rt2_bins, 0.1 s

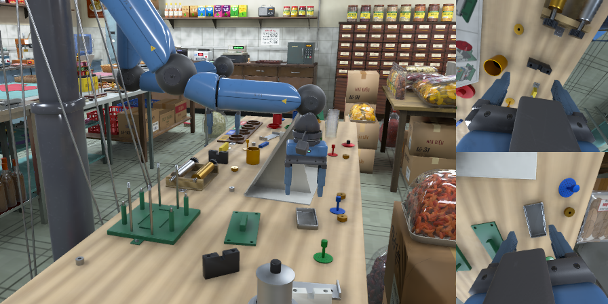R 584 -247 903, 0 0 -100, 100 -10 0, 68. L 368 225 942, 2 0 -100, -99 14 -2, 88. Base. Camera 416 -1187 1273, -2 96 -28, 100 2 1

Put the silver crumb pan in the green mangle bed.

0 128 128 128 128 128 128 71 124 128 125 129 129 117 16 128 128 128
